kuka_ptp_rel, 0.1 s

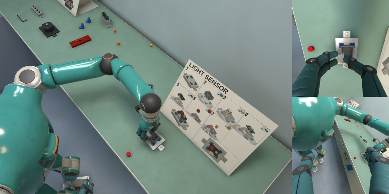R joints 46 70 32 121 144 -97 36, 300 -229 258, -15 85 -51, 85 37 37, 126, tips 0 -75 146, 12 74 147, -12 74 147. L joints 110 42 -62 81 -90 101 98, 553 55 70, -2 -2 -100, 82 57 -3, 12, tips 0 15 145, 12 -14 146, -12 -13 146. Torso joints 394. Base. Camera 517 -367 956, 3 57 -82, 100 -5 0

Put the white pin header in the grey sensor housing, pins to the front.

R: PTP_REL {A1 -0.03, A2 -0.02, A3 0.02, A4 -0.04, A5 0.00, A6 -0.05, A7 -0.03}
L: PTP_REL {A1 -0.08, A2 -0.31, A3 -0.17, A4 -0.33, A5 -0.16, A6 -0.15, A7 0.89}
L: GRIP(0.0)
